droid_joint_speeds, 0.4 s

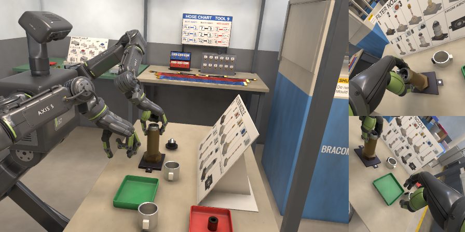R joints 109 75 -83 134 88 -75 39, 375 -230 177, 0 0 -100, 92 39 0, 39, tips 14 19 124, 24 74 125, 6 74 125, -10 40 66, -21 39 60. L joints 127 15 -113 115 85 -83 121, 429 41 135, 0 0 -100, -91 -42 0, 40, tips 16 -19 124, 24 -75 125, 6 -74 125, -10 -40 60, -21 -39 54. Torso joints 351. Base. Camera 581 -942 572, -7 94 -35, 99 10 6

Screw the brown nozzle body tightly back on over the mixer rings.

[0.00, 0.01, 0.00, 0.00, 0.01, 0.00, -0.01, 0.59, 0.000, 0.000, 0.000, 0.000, 0.000, 0.000, 0.000, 0.000, 0.000, 0.000, 0.000, 0.000, 0.000, 0.000, 0.000, -0.13, 0.71, 0.03, 0.23, -0.28, 1.08, -2.03, 0.72, -0.004, 0.039, 0.012, 0.003, -0.020, 0.004, 0.000, -0.015, 0.005, 0.000, -0.001, -0.003, -0.001, -0.003, -0.006, -0.001, 0.000, 0.000, 0.000]
